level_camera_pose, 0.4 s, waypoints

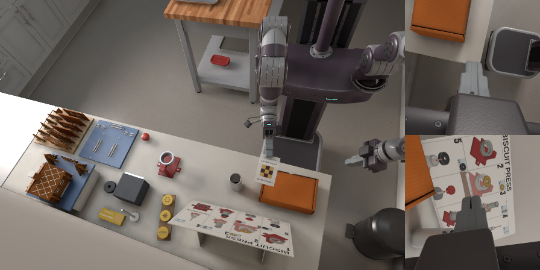R 107 991 434, -9 23 -97, -6 -97 -22, 0. L 382 967 372, -47 87 12, 29 2 96, 0. Base. Camera 2050, -14 87 48, 99 16 0
R527748359491523403494403478000 L596742343453587512529502596000 B500500500

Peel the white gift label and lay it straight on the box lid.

R538761352494511401498401489000 L580750333
